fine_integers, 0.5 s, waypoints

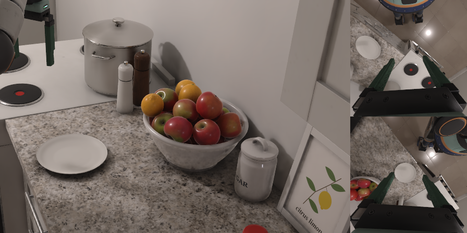R 229 -341 375, 0 0 -100, 0 100 0, 80. L 347 -21 353, 0 0 -100, 0 100 0, 80. Camera -765 -993 920, 82 25 -51, 33 -94 7
22861,-34103,37526,-16,31416,1,8000,34729,-2135,35279,-29,31414,-44,8000

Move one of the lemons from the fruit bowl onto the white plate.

33002,-41688,28722,3202,26335,-2931,8000,34726,-2129,35275,-30,31413,-35,8000
